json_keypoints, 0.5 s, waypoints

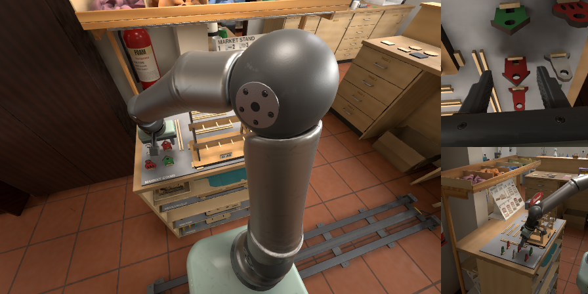R 466 221 81, 33 0 -95, 0 100 0, 52. Base. Camera 7 129 551, 62 -18 -76, -28 -96 0
{"arm": {"points": [426.3, 221.5, 194.7, 465.6, 185.2, 81.4, 465.5, 257.2, 81.2]}, "base": [0.0, 0.0, 0.000]}

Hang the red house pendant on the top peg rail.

{"arm": {"points": [445.1, 222.3, 140.5, 484.4, 186.1, 27.2, 484.2, 258.2, 27.0]}, "base": [0.0, 0.1, 0.000]}
